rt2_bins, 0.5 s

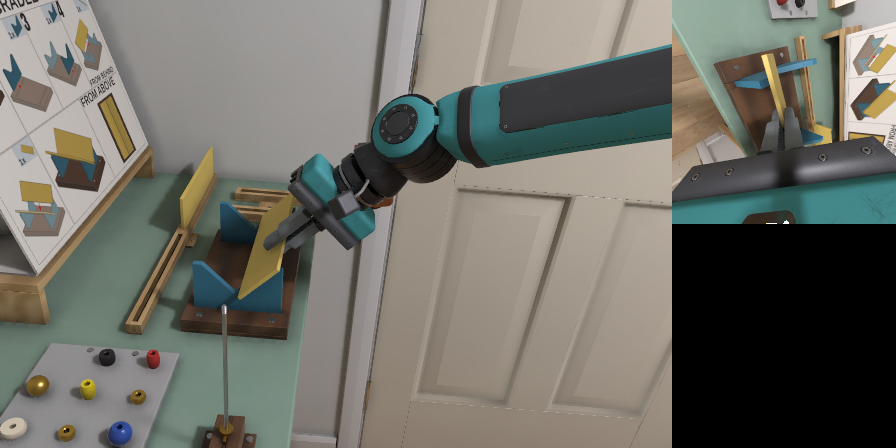R 639 -306 890, 70 -9 -71, 70 -8 70, 4. Camera 645 333 1283, -11 -87 -49, -99 8 8

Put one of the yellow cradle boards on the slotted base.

0 130 128 123 128 128 128 255
